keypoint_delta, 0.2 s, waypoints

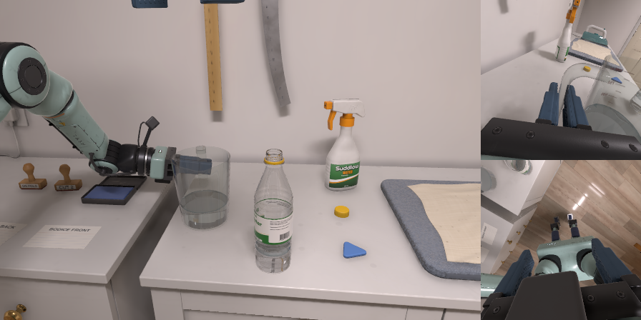R -43 -18 274, 0 100 0, 62 0 -79, 94. L -88 329 739, 98 18 11, 12 -6 -99, 13. Camera 411, -1 39 92, 100 2 0

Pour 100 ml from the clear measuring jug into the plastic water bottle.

R500500500 L501486501498501511502499485
